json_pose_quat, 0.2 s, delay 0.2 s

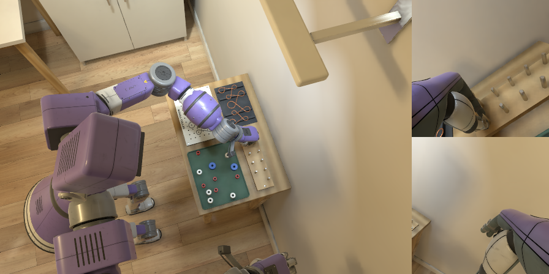R 473 -339 402, 0 0 -100, 100 0 0, 96, tips 15 -12 123, 21 106 124, 4 106 125, -13 107 122. L 610 88 39, 0 0 -100, -100 -1 0, 0, tips 14 -38 126, 16 -57 126, 6 -44 74, -10 -40 66. Base. Camera 333 -258 1298, 9 32 -94, 96 -27 0
{"right": {"position": [0.473, -0.339, 0.402], "rotation": [0.000, 0.707, 0.707, 0.000], "gripper": 0.096, "thumb": [0.015, -0.012, 0.123], "index": [0.021, 0.106, 0.124], "middle": [0.004, 0.106, 0.125], "ring": [-0.013, 0.107, 0.122]}, "left": {"position": [0.610, 0.088, 0.039], "rotation": [0.001, -0.710, 0.704, 0.000], "gripper": 0.000, "thumb": [0.014, -0.038, 0.126], "index": [0.016, -0.057, 0.126], "middle": [0.006, -0.044, 0.074], "ring": [-0.010, -0.040, 0.066]}, "base": [0.000, 0.000, 0.000]}

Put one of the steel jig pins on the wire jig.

{"left": {"position": [0.610, 0.088, 0.051], "thumb": [0.016, -0.052, 0.120], "index": [0.018, -0.045, 0.121], "middle": [0.006, -0.044, 0.070], "ring": [-0.010, -0.040, 0.062]}}
